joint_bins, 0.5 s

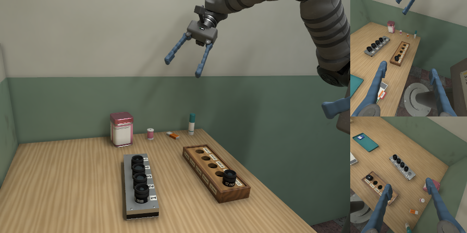R joints 129 -15 106 108 -52 -112 78, 532 -419 332, 56 30 -77, 70 -66 26, 100. L joints 60 33 -26 144 -123 109 -16, 332 21 328, 17 -76 -63, -98 -21 0, 124. Camera 860 378 471, -34 -87 -35, -94 34 7

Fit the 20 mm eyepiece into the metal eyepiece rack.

159 136 179 121 69 197 111 189 127 129 128 128 128 128 127 255
